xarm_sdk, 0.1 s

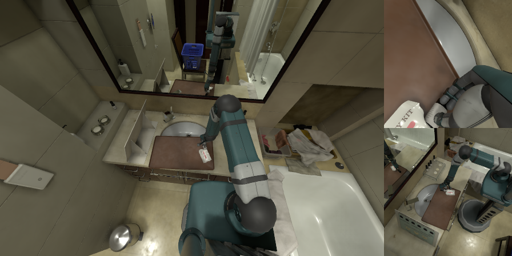R 504 153 827, -21 -16 -96, 88 40 -26, 16, tips 15 31 124, 21 62 125, 4 62 124. Base. Head 8 55. Camera 11 183 1755, 57 8 -82, 14 -99 0
arm.set_servo_cartesian([503.7, 152.7, 827.1, -164.7, 3.2, 115.6])
arm.set_gripper_position(142)
arm.move_thumb(15.0, 30.5, 124.2)
arm.move_index(20.8, 61.6, 124.8)
arm.move_middle(4.3, 61.6, 124.4)
base.move(0.0, 0.0, 0.0)
head.move(8.0, 54.9)

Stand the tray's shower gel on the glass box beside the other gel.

arm.set_servo_cartesian([502.8, 151.7, 817.0, -164.4, 3.1, 115.7])
arm.set_gripper_position(159)
arm.move_thumb(14.7, 30.4, 124.2)
arm.move_index(20.8, 63.5, 125.5)
arm.move_middle(4.5, 63.4, 125.6)
head.move(8.0, 54.8)
